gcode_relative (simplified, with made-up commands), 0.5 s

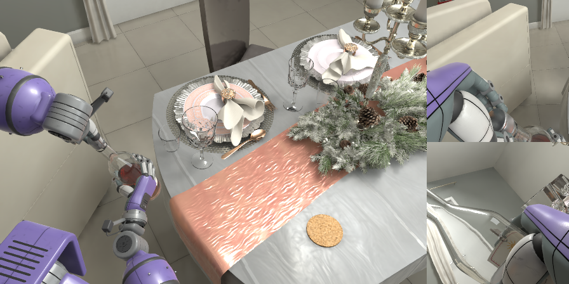R 482 -155 915, 63 77 -5, 74 -58 35, 51, tips 15 13 124, 20 80 124, 4 79 124, -13 80 121. L 428 -133 1077, 23 -22 -95, -39 -91 12, 25, tips 16 -25 124, 24 -65 126, 6 -65 125, -10 -43 55. Camera -66 -569 1785, 61 19 -77, 28 -96 -1

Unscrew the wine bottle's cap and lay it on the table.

T1 G91 G1 X1.0 Y-4.3 Z0.3 A-0.4 B-0.2 C-0.7 S36.3
T2 G91 G1 X-7.5 Y7.6 Z35.0 A1.2 B0.6 C-2.7 S10.1
